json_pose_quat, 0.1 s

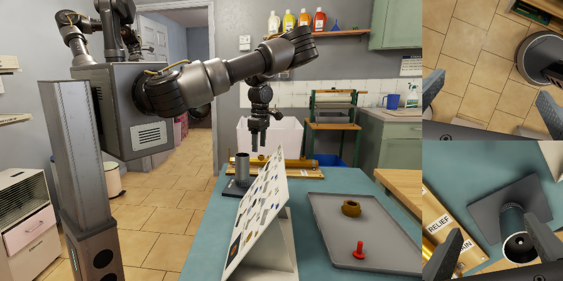R 495 -239 187, 0 0 -100, -97 -25 0, 74. L 377 435 462, 14 -14 -98, -72 -70 0, 110. Base. Camera -309 -820 490, 66 71 -27, 73 -69 -3
{"right": {"position": [0.495, -0.239, 0.187], "rotation": [0.000, 0.790, -0.613, -0.003], "gripper": 0.074}, "left": {"position": [0.377, 0.435, 0.462], "rotation": [0.039, 0.917, -0.386, 0.092], "gripper": 0.110}, "base": [0.000, 0.000, 0.000]}

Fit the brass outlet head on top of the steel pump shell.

{"right": {"position": [0.534, -0.290, 0.187], "rotation": [0.000, 0.871, -0.491, 0.000], "gripper": 0.072}, "left": {"position": [0.378, 0.434, 0.462], "rotation": [0.038, 0.917, -0.386, 0.092]}}
